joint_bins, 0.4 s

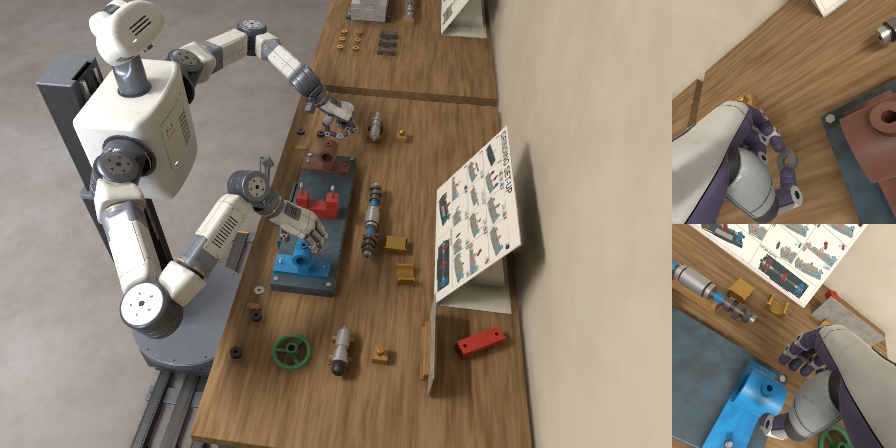R joints 65 59 -55 130 -123 88 -117, 487 -203 154, -1 8 -100, 100 1 -1, 59, tips 15 10 125, 21 84 125, 4 84 126, -12 84 121, -28 86 109. L joints 61 71 -67 123 47 -73 64, 512 305 74, 0 0 -100, -99 -15 0, 10, tips 18 -29 107, 18 -63 108, 6 -45 63, -10 -43 56, -22 -42 51. Torso joints 638. Base. Camera 689 -1043 1145, -9 67 -74, 99 14 0

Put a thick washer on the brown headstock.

127 128 128 128 127 127 128 156 128 128 128 128 128 128 128 128 128 128 128 128 128 128 128 147 100 132 150 130 46 198 0 128 128 128 128 128 128 128 128 128 128 128 128 128 128 128 130 128 128 128
